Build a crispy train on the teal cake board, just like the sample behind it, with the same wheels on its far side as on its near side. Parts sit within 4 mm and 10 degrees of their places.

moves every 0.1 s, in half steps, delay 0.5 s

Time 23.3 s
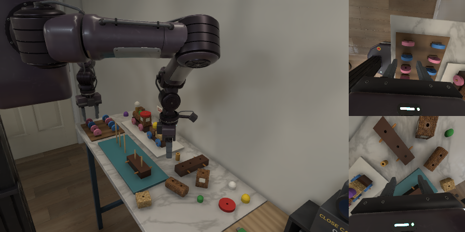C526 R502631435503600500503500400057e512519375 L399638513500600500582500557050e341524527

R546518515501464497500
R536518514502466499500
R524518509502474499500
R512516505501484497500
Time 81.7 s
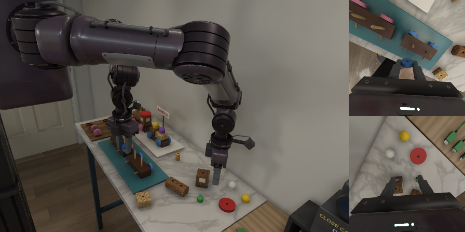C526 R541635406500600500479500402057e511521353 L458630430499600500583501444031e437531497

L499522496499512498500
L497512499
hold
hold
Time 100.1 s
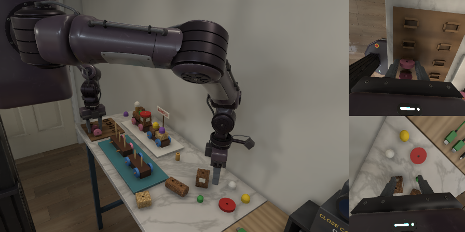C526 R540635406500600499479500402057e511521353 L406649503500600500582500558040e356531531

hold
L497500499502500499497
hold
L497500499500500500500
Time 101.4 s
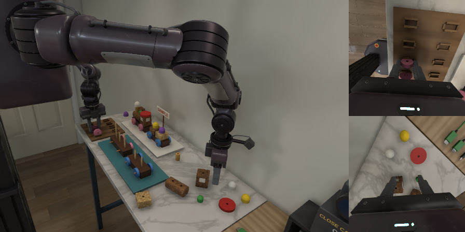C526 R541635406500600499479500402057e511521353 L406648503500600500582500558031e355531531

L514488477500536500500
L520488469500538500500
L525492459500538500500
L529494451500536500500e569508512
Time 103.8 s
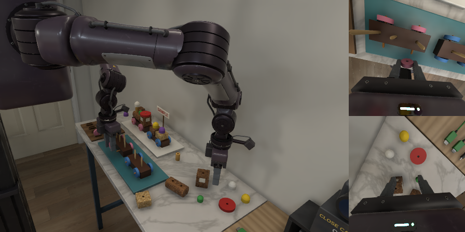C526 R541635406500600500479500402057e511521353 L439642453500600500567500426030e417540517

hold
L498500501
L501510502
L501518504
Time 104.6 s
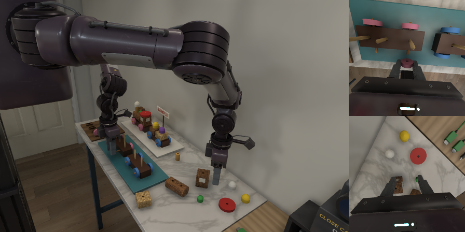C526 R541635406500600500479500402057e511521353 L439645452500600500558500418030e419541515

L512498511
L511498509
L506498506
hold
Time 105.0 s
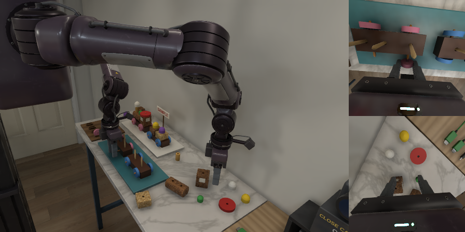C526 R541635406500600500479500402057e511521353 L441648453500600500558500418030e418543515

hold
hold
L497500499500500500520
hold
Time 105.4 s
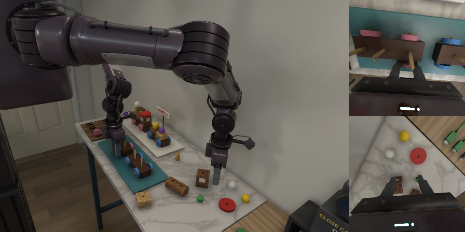C526 R541635406500600500479500402057e511521353 L444648455500600500559500419030e418542515

hold
hold
hold
hold
L496492501
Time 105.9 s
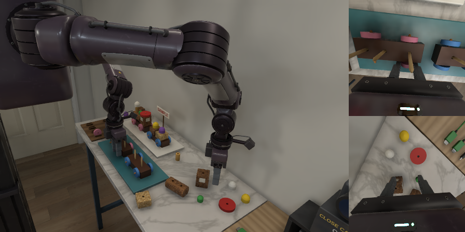C526 R541635406500600500479500402057e511521353 L444648455500600500559500419030e418542515

L496480501
L496466499502500499500
L493452498
L494450500500490500500
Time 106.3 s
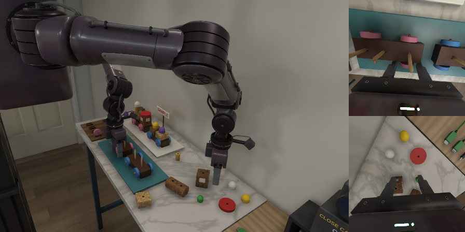C526 R541635406500600500479500402057e511521353 L444648455500600500559500419050e419542515

L491456505500478500500
L491460511500470500500
L484462517500464500500e481478520
L478462524500462500500
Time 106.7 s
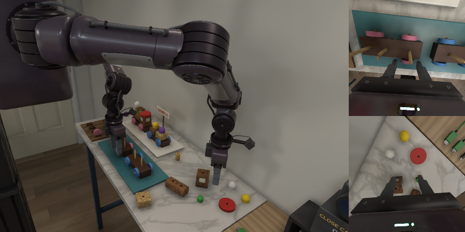C526 R541635406500600500479500402057e511521353 L444643455500600500559500419050e419540515

L473462529500464500500
L471466534500464500500e466462527
L468470537500464500500e463456528
L464474540500464500500e447472531
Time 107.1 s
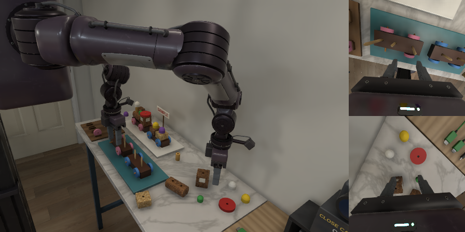C526 R541635406500600500479500402057e511521353 L442633457500600500572500431050e417536518

L463478543500464500500e438482530
L462480547500464500500
L460486548500464500500
L460490546500464500500
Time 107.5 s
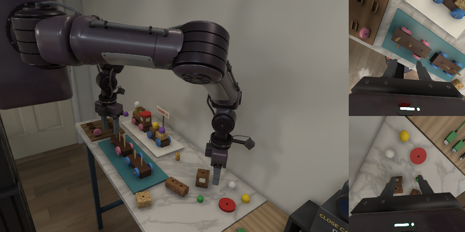C526 R541635406500600500479500402057e511521353 L437625463500600500589500454050e410529524

L462496545500464500500
L462504545501464502500
L463510543501464502500
L466514538500464500500
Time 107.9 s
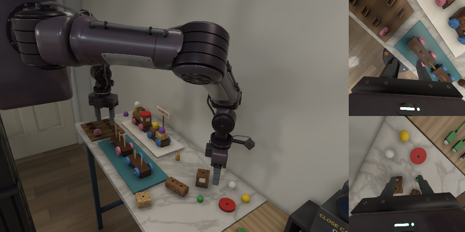C526 R541635406500600500479500402057e511521353 L429620473500600500598500480050e396524531

L471522534502464499500
L474530531502464499500
L477538526500464500500
L481544520500464500500
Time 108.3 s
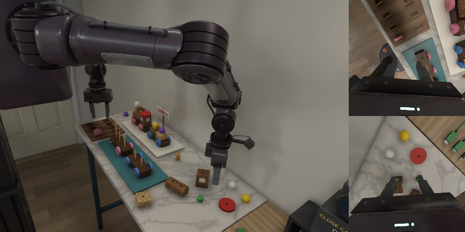C526 R541635406500600500479500402057e511521353 L421620483500600500600500509050e378523534

L488548514500466500500
L492544507500474500500
L494534502500484500500
L497520499
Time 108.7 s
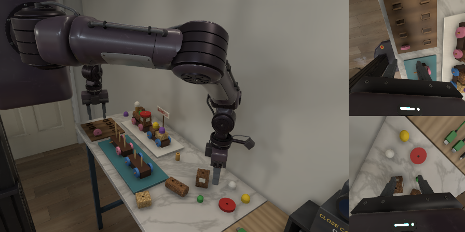C526 R540635406500600500479500402057e511521353 L415626491500600500593500536050e365525534

L500508500501498497500
hold
L497498499500500500500
hold
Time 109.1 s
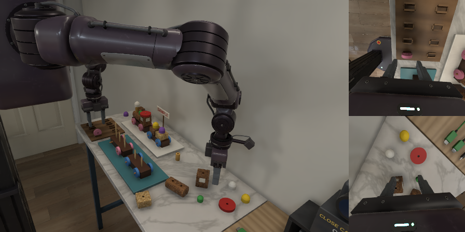C526 R541635406500600499479500402057e511521353 L412636494499600500583501556050e362529533

hold
hold
hold
L499498498
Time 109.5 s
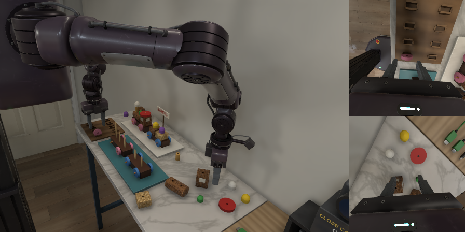C526 R540635406500600500479500402057e511521353 L412638494500600500582500558050e362530533

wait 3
L499512498500500500497
L499526498499500498500
L499536498
L497540499500500500497
L497536499
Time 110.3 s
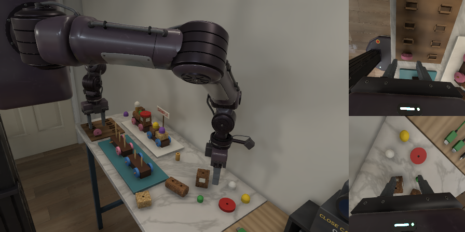C526 R540635406500600500479500402057e511521353 L413638493500600500582500557050e362530533

L498528501500500500497
L497516499
L497504499499500498497
L497498499
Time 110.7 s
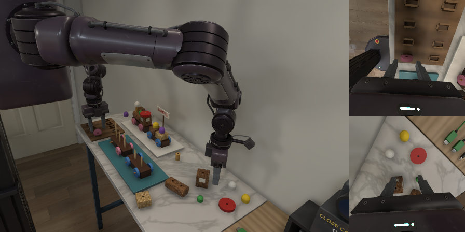C526 R541635406500600500479500402057e511521353 L413643493500600500582500557047e364532533

L497498499500500500497
hold
L500500500500500500497
hold
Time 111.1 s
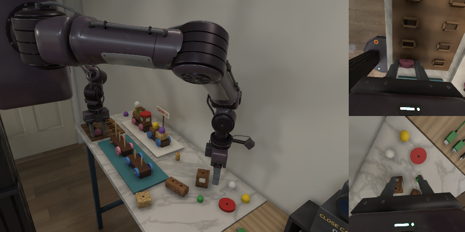C526 R541635406500600499479500402057e511521353 L413650493500600500582500558041e366535533

hold
L497498499500500500497
hold
L498496501
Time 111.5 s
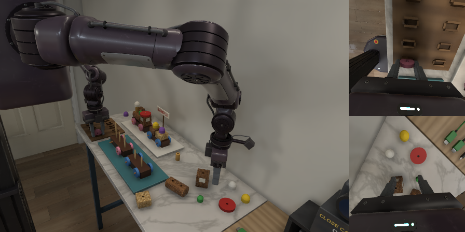C526 R540635406500600500479500402057e511521353 L413649493500600500582500557036e366535533

L498486501502500499500
L497472499e499484503
L499456498
L499448498500502500500
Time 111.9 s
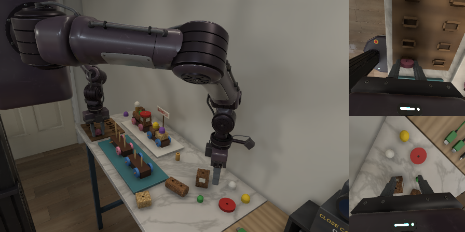C526 R541635406500600500479500402057e511521353 L413649493500600500582500557033e366535533

L499462498500512500500
L499482496500522500500
L502492493500532500500
L505492488500536500500
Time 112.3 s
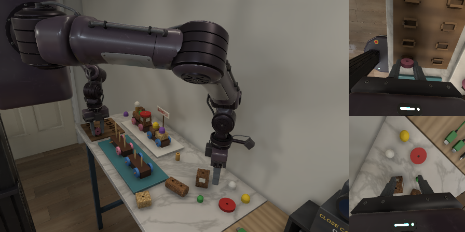C526 R540635406500600499479499402057e511521353 L413646493500600500582499557032e365533533

L509492482500536500500
L511494480500538500500
L511496476500538500500e539500503
L513496473500536500500e545498503
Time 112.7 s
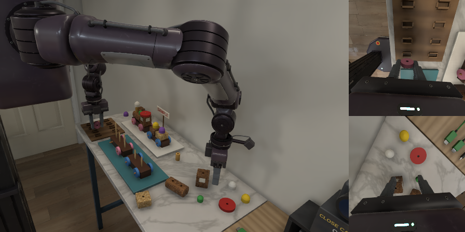C526 R540635406500600499479500402057e511521353 L413638493501600500587499550032e363530533

L515498472500536500500
L514498471502538499500
L513500469502538499500
L515502468500536500500
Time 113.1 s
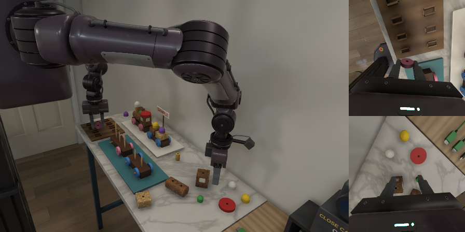C526 R541635406500600499479499402057e511521353 L415637490500600500597500524032e367530533

L516502470500536500500
L516502470500536500500
L516504470500536500500
L514506471500538500500
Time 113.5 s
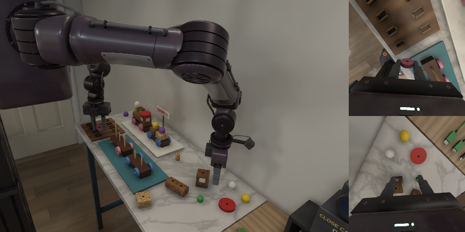C526 R541635406500600500479500402057e511521353 L418637484500600501600500495032e376531534

L511508474500538500500
L510510478500536500500e540502488
L509512481500536500500
L507512483499538498500
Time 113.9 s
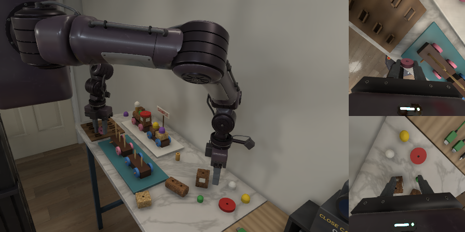C526 R541635406500600500479500402057e511521353 L422637477500600501594500467032e386533532

L505514488500536500500
L504516492500532500500
L501516496500524500500
L497514499500512500500
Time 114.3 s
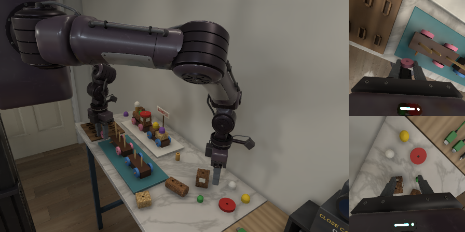C526 R541635406500600500479500402057e511521353 L426639471500600501581500442032e396534529

L496508499499504498500
hold
L498500501500500500500
hold
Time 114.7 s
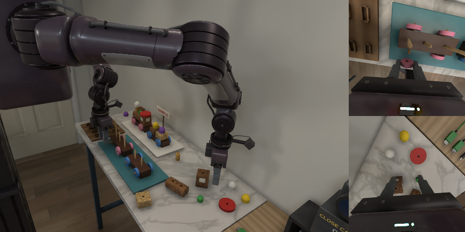C526 R541635406500600500479500402057e511521353 L428643468500600500562500422032e401536527

hold
L501506502
L503514503
L506516505499498503500
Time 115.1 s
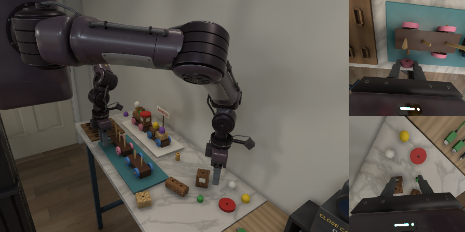C526 R541635406500600500479500402057e511521353 L427645468501600500558500418032e401537527

L508512506
L511506507
L508502506
L509500508
